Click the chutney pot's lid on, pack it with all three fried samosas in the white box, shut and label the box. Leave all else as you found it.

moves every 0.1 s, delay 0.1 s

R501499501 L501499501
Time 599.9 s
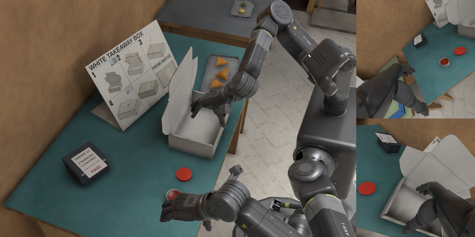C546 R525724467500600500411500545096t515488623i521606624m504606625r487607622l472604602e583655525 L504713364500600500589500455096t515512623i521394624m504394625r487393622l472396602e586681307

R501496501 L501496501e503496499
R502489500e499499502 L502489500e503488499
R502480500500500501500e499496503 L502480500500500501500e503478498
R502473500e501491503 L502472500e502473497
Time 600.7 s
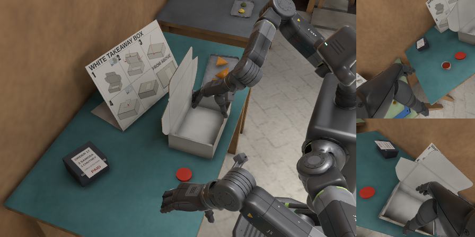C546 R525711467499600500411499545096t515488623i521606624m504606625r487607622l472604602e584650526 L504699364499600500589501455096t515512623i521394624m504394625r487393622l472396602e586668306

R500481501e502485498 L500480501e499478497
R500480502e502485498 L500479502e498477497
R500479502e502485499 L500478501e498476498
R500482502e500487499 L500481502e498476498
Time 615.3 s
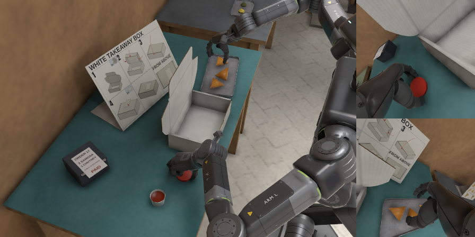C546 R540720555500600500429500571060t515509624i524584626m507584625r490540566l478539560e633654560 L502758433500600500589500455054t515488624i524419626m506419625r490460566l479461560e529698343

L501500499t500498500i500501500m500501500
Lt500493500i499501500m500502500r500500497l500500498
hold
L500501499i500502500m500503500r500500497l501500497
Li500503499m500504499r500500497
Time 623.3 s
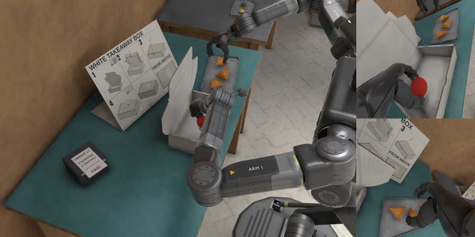C546 R540720555500600500429500571060t515509624i524584626m507584625r490540566l478539560e633654560 L523736478500600499547499412051t515486624i524420626m507420626r490457556l478458551e516693378

L509522514501505500500
L505513505
hold
hold
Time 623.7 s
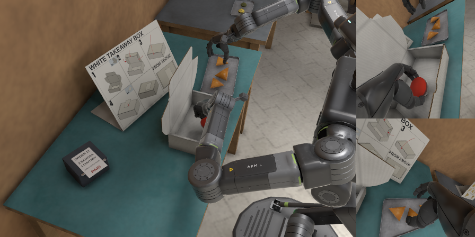C546 R540720555500600500429500571060t515509624i524584626m507584625r490540566l478539560e633654560 L527744484500600500541500409051t515486624i524420626m507420626r490457556l478458551e518699384

hold
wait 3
L499499498
hold
hold
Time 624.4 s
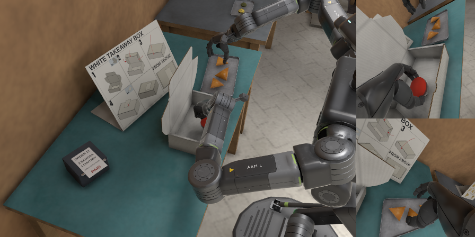C546 R540720555500600500429500571060t515509624i524584626m507584625r490540566l478539560e633654560 L526744483500600500541500409051t515486624i524420626m507420626r490457556l478458551e518699384

hold
L501504499
L501510499
L501513499
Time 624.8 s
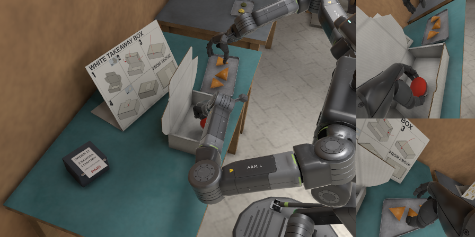C546 R540720555500600500429500571060t515509624i524584626m507584625r490540566l478539560e633654560 L526746483500600500541500409051t515486624i524420626m507420626r490457556l478458551e518700384

L501511499
L501509499
L501508498t501488498i498506499m500506498
L500505498t500496500i499502500m500502500
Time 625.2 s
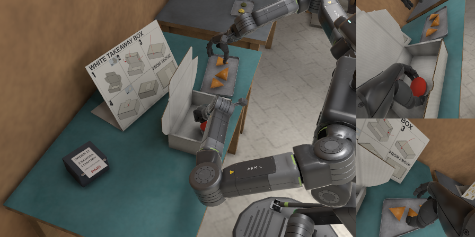C546 R540720555500600500429500571060t515509624i524584626m507584625r490540566l478539560e633654560 L526750483500600500541500409051t515486624i524420626m507420626r490457556l478458551e519702383

L500501499500500501500t500501500i500499500m500499500
Lt500501500m500498500
Lt500501500i500498500m500498500
Lt500502500i500497500m500497500
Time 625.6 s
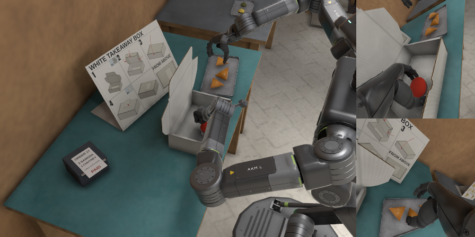C546 R540720555500600500429500571060t515509624i524584626m507584625r490540566l478539560e633654560 L526751483499600500541500409056t515489624i524418626m507418626r490457556l478458551e519703383

L500499499t500505500i500494500m500495500r500501501l500501501
Lt500506500i500494500m500494500r500501502l501503503
Lt500504500i500496500r500502506l501503504
Lr500501504l501501505
Ll500500504
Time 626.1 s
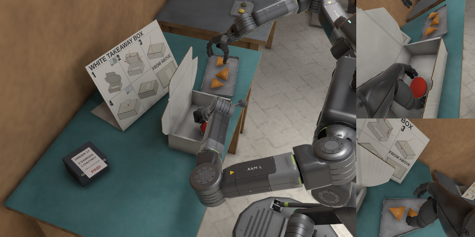C546 R540720555500600500429500571060t515509624i524584626m507584625r490540566l478539560e633654560 L526751483499600500541500409067t515494624i524412626m507412626r490459559l479460553e519703383

Lr500502503l500500502
Lr500502503l500500502
Lr500501503
Lr500500502l500500502
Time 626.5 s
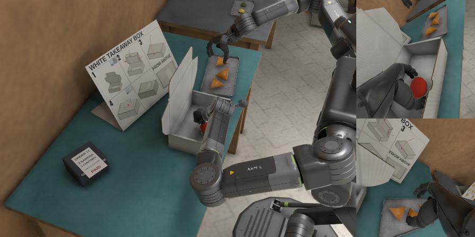C546 R540720555500600500429500571060t515509624i524584626m507584625r490540566l478539560e633654560 L526751483499600500541500409068t515495624i524412626m507412626r490461564l478461558e519703383

hold
Lt500499500r500499501
Lr500499501l501500501
R501501504m500501500 L498494497
R502506513 L495484493500499499500e496488494
R504512524 L489473485500497499500
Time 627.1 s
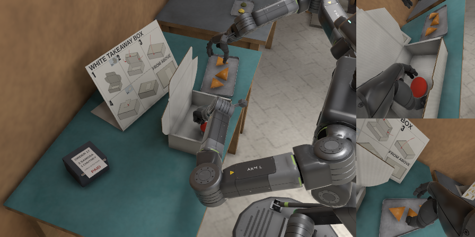C546 R541721557500600500429500571061t515509624i524584626m507585625r490540566l478539560e633655561 L525749482500600500541500409067t515494624i524412626m507412626r490460566l479461560e519701383

R506517535 L483466476500495499500
R508521542 L480464466500494500500
R508522545500501500500 L480466458500494500500
R508523546e504511502 L483472452500493500500
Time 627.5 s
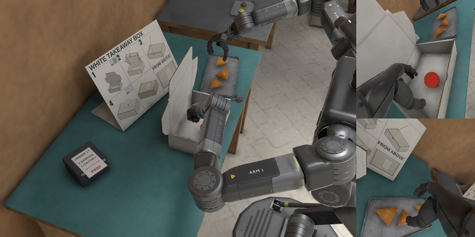C546 R543728571500600500430500571061t515509624i524584626m507585625r490540566l478539560e636659562 L519738473500600500547500412067t515494624i524412626m507412626r490460566l479461560e517695375

R508523546 L485477449500493500500
R508522546501501500500 L488481446500493500500e511482449
R507521543 L490484444500494500500
R505517536501501501500 L493487443500494500500
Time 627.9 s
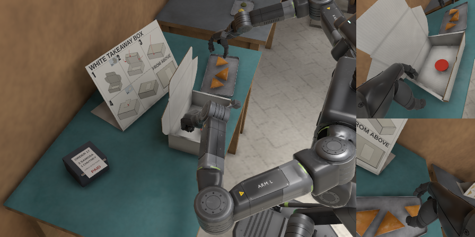C546 R546737589501600500430501572061t515509624i524584626m507585625r490540566l478539560e638663563 L513729453500600500555501417067t515494624i524412626m507412626r490460566l479461560e520689356

R504513527501501501500e499515501 L494491442499494499500
R503508516 L496493442499494499500
R503504507 L496494441500494499500
L497495442500495500500
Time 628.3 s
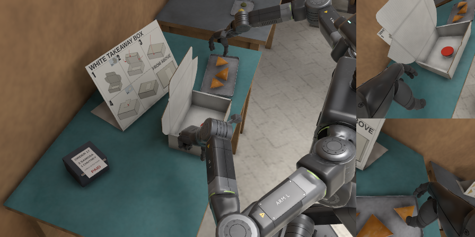C546 R547743599500600500431500572061t515509624i524584626m507585625r490540566l478539560e637669563 L511725428500600500563500422067t515494624i524412626m507412626r490460566l479461560e534682330

L497496441500495500500
L497497442500495500500
L497497442500496500500
R500499500 L497497442499496500500
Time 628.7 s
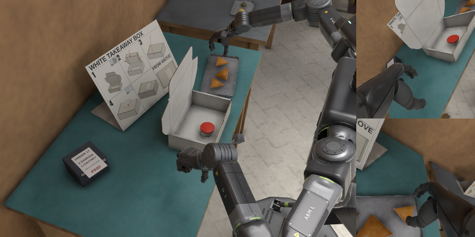C546 R547742599500600500431500573061t515509624i524584626m507585625r490540566l478539560e637669563 L509724408500600501567501426067t515494624i524412626m507412626r490460566l479461560e547677316

L496497442499496500500
L495496443500496500500
L494496442500496499500e546486485
L493495444500496499500
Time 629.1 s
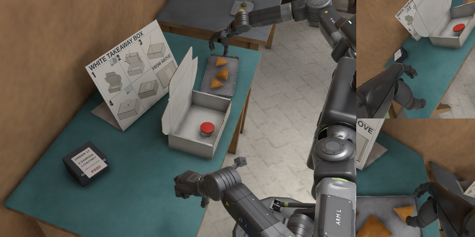C546 R547742599500600500431500573061t515509624i524584626m507585625r490540566l478539560e637669563 L508723385500600500571500429067t515494624i524412626m507412626r490460566l479461560e568668305

L491495446500497500500
L491496454500497500500
L492496465
L495497479499499500500
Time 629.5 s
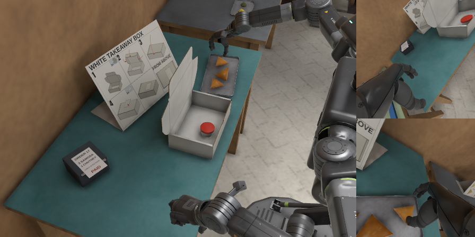C546 R547742599500600500431500573061t515509624i524584626m507585625r490540566l478539560e637668563 L504722366500600501574501433067t515494624i524412626m507412626r490460566l479461560e582665302

hold
hold
L500500500
hold
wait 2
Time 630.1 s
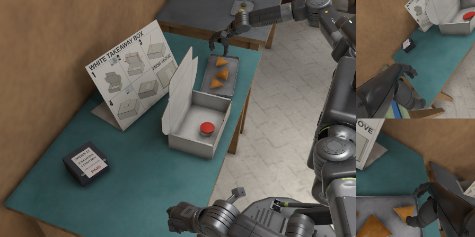C546 R547742599500600500431500573061t515509624i524584626m507585625r490540566l478539560e637668563 L503721362500600500574500433067t515494624i524412626m507412626r490460566l479461560e584664302

hold
L500499502
R499500501
hold
L500500501
R500500500
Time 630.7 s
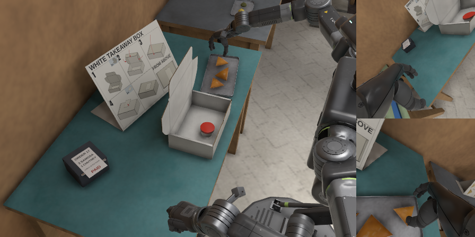C546 R547742599500600500431500573061t515509624i524584626m507585625r490540566l478539560e636669563 L503721362500600500574500433067t515494624i524412626m507412626r490460566l479461560e584664302

hold
R501501499t500501500 L500499500
R504508497m500499500
R507517496499499500500
R508522495
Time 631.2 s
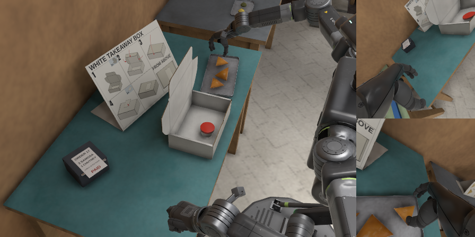C546 R548744598500600500431500572060t515509624i524584626m507585625r490540566l478539560e637670563 L503721362500600500574500433067t515494624i524412626m507412626r490460566l479461560e584664302

R506521496
R504519498
R502518499
R500517500
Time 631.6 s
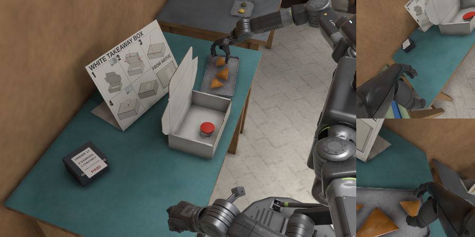C546 R550752597500600499430500572060t515510624i524584626m507584625r490540566l478539560e638672563 L503721362500600500574500433067t515494624i524412626m507412626r490460566l479461560e584664302

R499515500
R500508500
R500503500
hold
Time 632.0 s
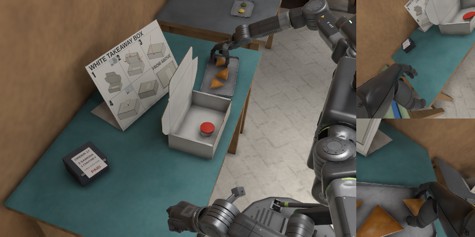C546 R550757597500600500430500572060t515510624i524584626m507584625r490540566l478539560e636675563 L503721362500600500574500433067t515494624i524412626m507412626r490460566l479461560e584664302

Rt500503500i500498500m500497500
Rt500505500i500495500m500495500
hold
Rt500504500i500495500m500495500
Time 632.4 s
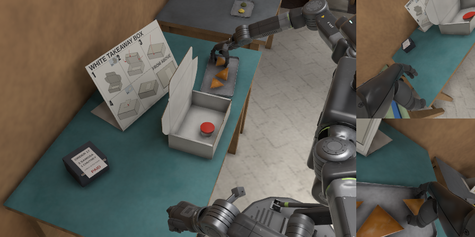C546 R550757597500600500430500572052t515513624i524580626m507581625r490540566l478539560e636675563 L503721362500600500574500433067t515494624i524412626m507412626r490460566l479461560e584664302

Rt500504500i500495500m500495500
Rt500504500i500495500m500495500
Rt500504500i500495500m500495500
Rt500499500i500494500m499500500
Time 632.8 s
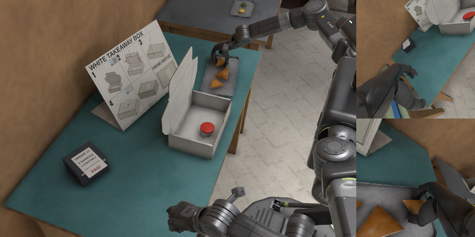C546 R550757597500600500430500572045t515517625i524576626m507577625r490540566l478539560e636675563 L503721362500600500574500433067t515494624i524412626m507412626r490460566l479461560e584664302

Ri500494500
Ri500494500
Ri500494500
Ri500494500
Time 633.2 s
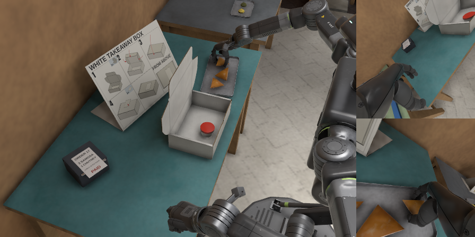C546 R550757597500600500430500572043t515515625i524569626m506577625r490540566l478539560e636675563 L503721362500600500574500433067t515494624i524412626m507412626r490460566l479461560e584664302

Ri500494500
Ri500493500m501500500
Ri500493499
Rt500503500i499497499m500499500
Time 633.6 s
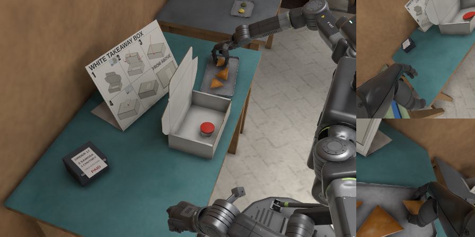C546 R550757597500600500431500572041t515515625i524564626m506577625r490540566l478539560e636675563 L503721362500600500574500433067t515494624i524412626m507412626r490460566l479461560e584664302

Rt500509499i499497498m500497499r500500499l500500499
Rt501514498i499496498m500495499r500500497l501500497
Rt501515498i499494498m500495499
Rt501509499i499494499m500497500r500500497l501501497
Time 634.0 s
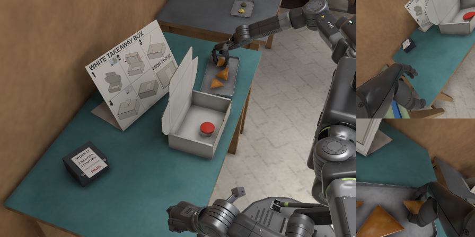C546 R550757597500600500430500572037t515518624i524564625m506575625r490540564l479539558e636675563 L503721362500600500574500433067t515494624i524412626m507412626r490460566l479461560e584664302

R500500501r500500497l501500498
Rt501509499m500497499l500500498
Rt501510499i499493499m500496499r500500497l500500498
Rt501509499i499494498m500497499l500500498
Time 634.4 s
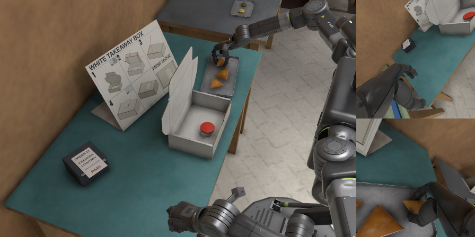C546 R550757597500600500430500572036t515518624i524563626m507574625r490540561l479540555e636675563 L503721362500600500574500433067t515494624i524412626m507412626r490460566l479461560e584664302

Rr500501497l500501498
Rt501511498i499494498l500501498
Rt501509499i499495499r500501498
Rt501510499r500501498l500501498
hold
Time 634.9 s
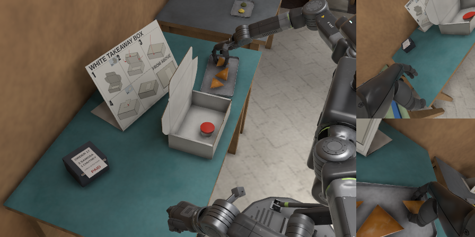C546 R550757597500600500430500572036t515518624i524563626m507574625r490541557l478541552e636675563 L503721362500600500574500433067t515494624i524412626m507412626r490460566l479461560e584664302

Rt501511498i499494498r499501499l500501499
R500495498500499500500t501513498i499493498m499496499r499502499
R500484494500498500500
R498473485501495500500t501508499i499494499m500498500e510486501
R497467472500493500500
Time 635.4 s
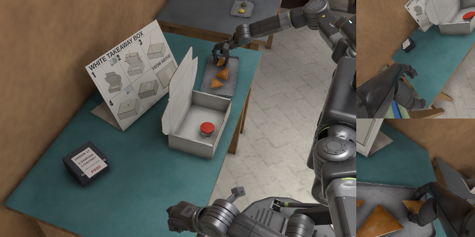C546 R550754595500600500429500571035t515518624i524563626m506574625r490543556l478542551e638672563 L503721362500600500574500433067t515494624i524412626m507412626r490460566l479461560e584664302

R495467462500492499500
R493471456500492499500t501509499i499494498m500497499
R491476453500493500500t501510499i499493498m499496499
R491480451499493500500t501511498e497490499
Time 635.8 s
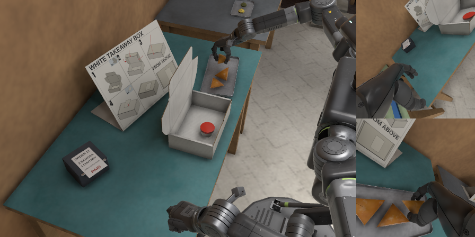C546 R548743583500600500423500564036t515518624i524563626m507574625r490543556l478542551e641668563 L504721362500600500574500433067t515494624i524412626m507412626r490460566l479461560e584664302

R490483450499494500500t501512498i499493498e492490499 Le500502500
R490485450500494500500t501510498i499494498m500497499e488491498
R490488449500495499500t501511498i499493498e485493498
R488488449500495500500t501512498m500496499e481491497
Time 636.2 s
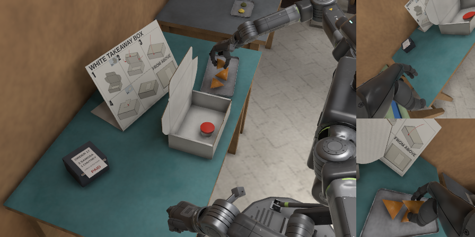C546 R544736561500600501417500556035t515518624i524563626m506574625r490543556l478542551e638664563 L503722362500600500574500433067t515494624i524412626m507412626r490460566l479461560e584665302

R488491448499495500500
R488493448499495500500
R489495448499496500500
R489497448500496499500t501510498i499494498m500497499e467494491
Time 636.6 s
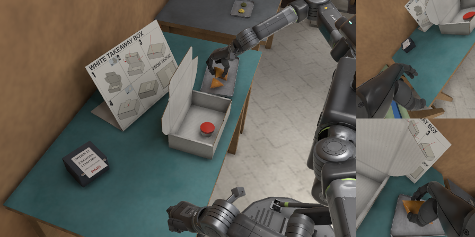C546 R539732540500600500414500551035t515518624i524563626m506574625r490543556l478542551e628662561 L503721362500600500574500433067t515494624i524412626m507412626r490460566l479461560e584665302

R489498448500496499500t501509499m500498499e464493488
R488499448500496500500t501508499e464494487
R489503448499495500500e461499483
R490507449499495500500t501509499e462501482
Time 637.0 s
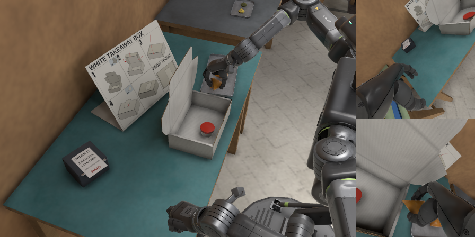C546 R535731522500600500412500547036t515518624i524563626m506574625r490543556l478542551e617660557 L503721362500600500574500433067t515494624i524412626m507412626r490460566l479461560e584665302

R492516455500494500500
R496527466500493500500
R500533481500493500500
R502529494
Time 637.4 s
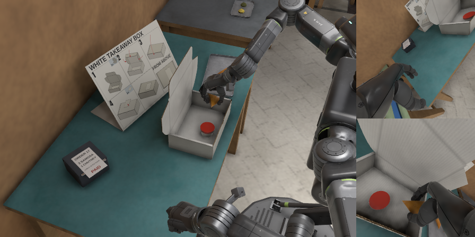C546 R532738504501600501408500539036t515518624i524563626m506574625r490543556l478542551e604663551 L503722362500600500574500433067t515494624i524412626m507412626r490460566l479461560e584665302

R502520501499498501500
R501510502t500509499i500495499
hold
hold
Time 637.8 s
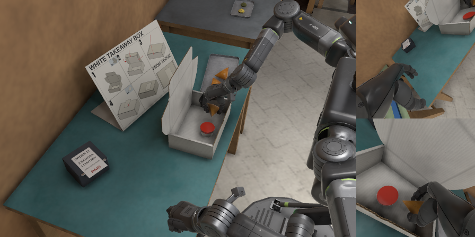C546 R532747502500600500407500536036t515518624i524563626m506574625r490543556l478542551e603669551 L503721362500600500574500433067t515494624i524412626m507412626r490460566l479461560e584665302

hold
hold
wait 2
R501498502
hold
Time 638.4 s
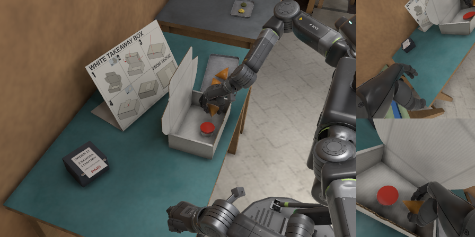C546 R532747502500600500407500536036t515518624i524563626m506574625r490543556l478542551e603669551 L503721362500600500574500433067t515494624i524412626m507412626r490460566l479461560e584665302

hold
hold
R500510500501500500500e495503497
R500519500e493509496
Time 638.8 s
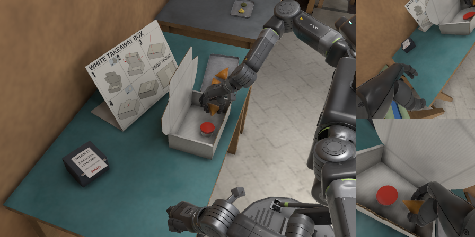C546 R532746502500600500407500536036t515518624i524563626m506574625r490543556l478542551e603669551 L503721362500600500574500433067t515494624i524412626m507412626r490460566l479461560e584665302

R500523500e493512496
R500519501
R501516500
R501513500t501506499i499496499m500498500
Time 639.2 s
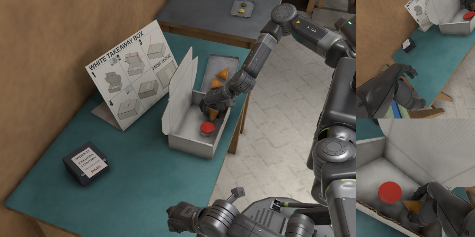C546 R532755502500600501407500536036t515518624i524563626m506574625r490543556l478542551e601674550 L503722362500600500574500433067t515494624i524412626m507412626r490460566l479461560e584665302

R501508501t500502500i500499500m500499500
Rt500499500i500501500m500501500
R500500501t500499500i500501500
Rt500498500i500502500m500502500
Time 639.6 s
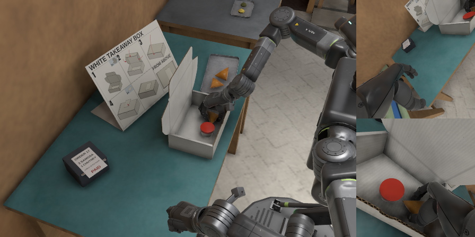C546 R532758502500600501407500536037t515517625i524564626m506575625r490543556l478542551e600675550 L503721362500600500574500433067t515494624i524412626m507412626r490460566l479461560e584665302

Rt500498500i500503500m500503500
Rt500495500i500508500m500506500r500499501l500499501
Ri500514499m500506500r500499502
Rt500498500i500516499m500503500r500498506l501498505
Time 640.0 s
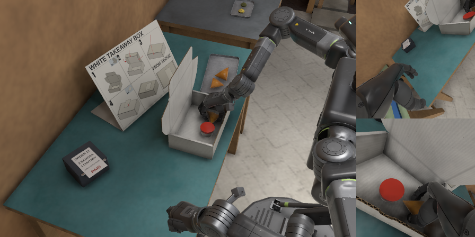C546 R532758502500600501407500536047t515513625i524569626m506580625r490542556l478541551e600675550 L503722362500600500574500433067t515494624i524412626m507412626r490460566l479461560e584665302

Rt500501500i499510499m500499500r500499504l501499504
Rt500502500i499502500l501499506
Rr501498503
Rr501498503l501499504
